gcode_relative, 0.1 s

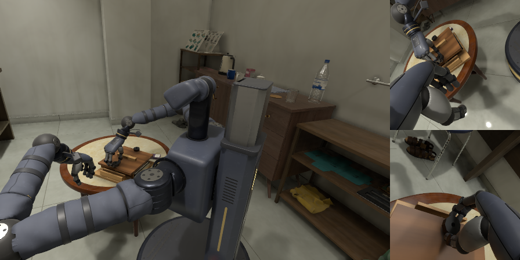R 528 -64 550, -1 0 -100, 15 99 -1, 27, tips 15 25 124, 23 69 125, 6 67 124, -10 42 56, -22 42 51. L 432 183 647, 0 0 -100, -10 99 0, 36, tips 15 -21 124, 21 -72 126, 4 -72 126, -12 -73 122, -28 -75 109. Base. Camera -225 621 1199, 38 -83 -41, -89 -45 9

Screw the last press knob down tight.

T1 G91 G1 X0.0 Y-0.4 Z-1.0 A-0.2 B0.3 C-6.6 S12.4
T2 G91 G1 X0.0 Y0.0 Z0.0 A0.0 B0.0 C0.0 S36.1
